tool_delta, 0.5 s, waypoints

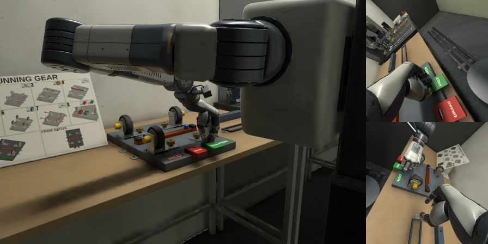R 200 174 1084, -1 100 0, -94 -1 -34, 15, tips 15 26 124, 15 68 125, 6 44 75, -10 40 66, -21 39 59. L 74 283 868, 0 100 0, -78 0 -62, 10, tips 15 -34 124, 23 -59 126, 6 -59 125, -10 -40 66, -21 -39 59. Base. Camera 1164, -1 25 97, 100 2 0

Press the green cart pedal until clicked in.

R500500500500500500499t500500500i500500500m500500500r500500500l500500500 L500500512500500500501t500500500i500500500m500500500r500500500l500500500 B500500500
